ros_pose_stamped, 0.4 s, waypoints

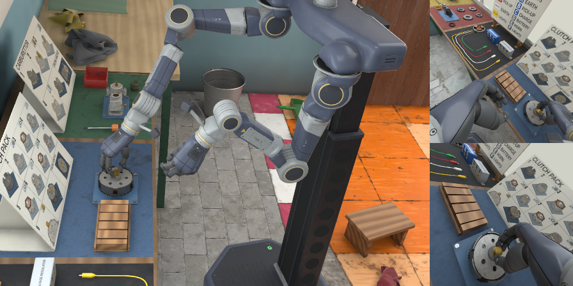R 618 -50 78, 0 0 -100, 95 32 0, 13, tips 15 33 124, 24 62 125, 6 60 125, -10 43 56, -22 42 51. L 497 117 224, 31 -64 -70, -56 -72 41, 13, tips 15 -33 124, 24 -61 125, 7 -61 125, -10 -41 66, -22 -39 59. Base. Camera 851 1349 1233, -30 -75 -59, -95 30 10
right_pose: {position: {x: 0.6182, y: -0.0497, z: 0.0782}, orientation: {x: 0.581, y: 0.814, z: 0.001, w: 0.000}}
right_gripper: {position: 0.0132}
right_thumb: {thumb_x: 0.0145, thumb_y: 0.0326, thumb_z: 0.1241}
right_index: {index_x: 0.0236, index_y: 0.0617, index_z: 0.1252}
right_middle: {middle_x: 0.0062, middle_y: 0.0601, middle_z: 0.1254}
right_ring: {ring_x: -0.0098, ring_y: 0.0430, ring_z: 0.0560}
right_little: {little_x: -0.0217, little_y: 0.0417, little_z: 0.0507}
left_pose: {position: {x: 0.4967, y: 0.1173, z: 0.2240}, orientation: {x: 0.892, y: -0.233, z: 0.250, w: 0.296}}
left_gripper: {position: 0.0126}
left_thumb: {thumb_x: 0.0147, thumb_y: -0.0332, thumb_z: 0.1242}
left_index: {index_x: 0.0238, index_y: -0.0606, index_z: 0.1254}
left_middle: {middle_x: 0.0066, middle_y: -0.0611, middle_z: 0.1251}
left_ring: {ring_x: -0.0103, ring_y: -0.0406, ring_z: 0.0660}
left_little: {little_x: -0.0217, little_y: -0.0388, little_z: 0.0595}
base: {forward: 0.0000, left: 0.0000, turn_left: 0.000}

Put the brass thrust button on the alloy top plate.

right_pose: {position: {x: 0.6188, y: -0.0491, z: 0.0745}, orientation: {x: 0.581, y: 0.814, z: 0.001, w: 0.001}}
right_gripper: {position: 0.0000}
right_thumb: {thumb_x: 0.0169, thumb_y: 0.0531, thumb_z: 0.1166}
right_index: {index_x: 0.0219, index_y: 0.0515, index_z: 0.1221}
right_middle: {middle_x: 0.0058, middle_y: 0.0497, middle_z: 0.1211}
right_ring: {ring_x: -0.0099, ring_y: 0.0432, ring_z: 0.0560}
right_little: {little_x: -0.0214, little_y: 0.0418, little_z: 0.0506}
left_pose: {position: {x: 0.4971, y: 0.1174, z: 0.2237}, orientation: {x: 0.892, y: -0.233, z: 0.250, w: 0.296}}
left_gripper: {position: 0.0129}
left_thumb: {thumb_x: 0.0147, thumb_y: -0.0336, thumb_z: 0.1245}
left_index: {index_x: 0.0238, index_y: -0.0606, index_z: 0.1253}
left_middle: {middle_x: 0.0066, middle_y: -0.0609, middle_z: 0.1250}
left_little: {little_x: -0.0211, little_y: -0.0389, little_z: 0.0591}
